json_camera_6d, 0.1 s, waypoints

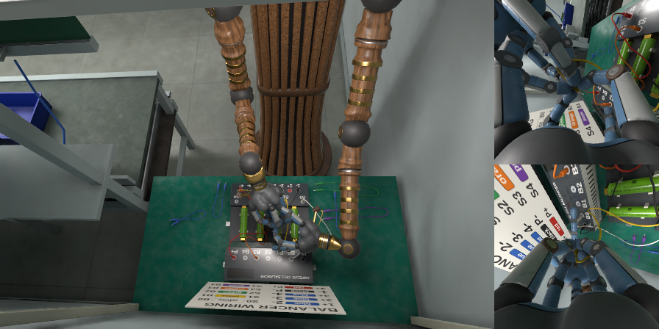R 111 230 1192, 36 83 43, 88 -45 13, 5, tips 0 -11 178, 10 -3 181, 0 14 179, -15 1 181. L 110 251 1204, -91 -17 38, 42 -51 75, 9, tips 0 15 160, 115 0 177, -1 -13 161, -116 0 177. Base. Camera 1466, -10 -39 -92
{"right": {"position": [0.111, 0.230, 1.192], "rotation": [-0.301, -0.330, 0.895, 0.885, -0.446, 0.134], "gripper": 0.005, "thumb": [0.000, -0.011, 0.178], "index": [0.010, -0.003, 0.181], "middle": [0.000, 0.014, 0.179], "ring": [-0.015, 0.001, 0.181]}, "left": {"position": [0.110, 0.251, 1.204], "rotation": [-0.065, -0.843, -0.534, 0.416, -0.509, 0.753], "gripper": 0.009, "thumb": [0.000, 0.015, 0.160], "index": [0.115, 0.000, 0.177], "middle": [-0.001, -0.013, 0.161], "ring": [-0.116, 0.000, 0.177]}, "base": [0.000, 0.000, 0.000]}

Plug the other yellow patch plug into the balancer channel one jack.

{"right": {"position": [0.112, 0.231, 1.193], "rotation": [-0.301, -0.329, 0.895, 0.885, -0.446, 0.133], "gripper": 0.000, "thumb": [0.000, 0.005, 0.168], "index": [-0.020, 0.000, 0.160], "middle": [0.000, -0.012, 0.162], "ring": [0.014, 0.000, 0.161]}, "left": {"position": [0.110, 0.250, 1.205], "rotation": [-0.065, -0.842, -0.535, 0.415, -0.511, 0.753], "gripper": 0.017, "thumb": [0.000, 0.020, 0.161], "index": [0.116, 0.000, 0.177], "middle": [-0.001, -0.015, 0.160], "ring": [-0.116, 0.000, 0.177]}, "base": [0.000, 0.000, 0.000]}
